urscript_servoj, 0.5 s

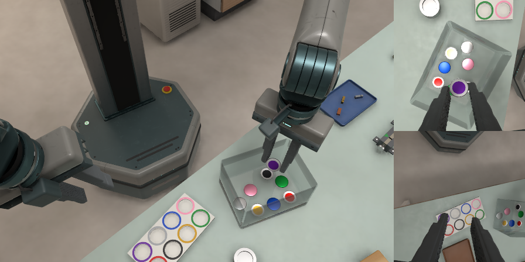R joints 92 41 -83 75 -71 92 -136, 685 -255 254, -11 34 -94, 15 94 32, 39. L joints 89 17 -94 65 -88 84 -16, 743 94 135, 0 -3 -100, -90 -44 1, 31. Torso joints 695. Camera 992 -230 783, -50 28 -82, 49 87 -1
servoj([1.6106, 0.7241, -1.4433, 1.3171, -1.2398, 1.6143, -2.3811]) # right
rq_move(178) # right
servoj([1.5528, 0.2917, -1.6376, 1.1337, -1.5377, 1.4721, -0.2751]) # left
rq_move(193) # left
set_torso([0.695])

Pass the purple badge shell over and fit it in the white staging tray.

servoj([1.4714, 0.7060, -1.3212, 1.1114, -1.0065, 1.5549, -2.4344]) # right
servoj([1.4873, 0.3364, -1.4594, 1.0949, -1.3591, 1.3735, -0.3421]) # left
rq_move(198) # left
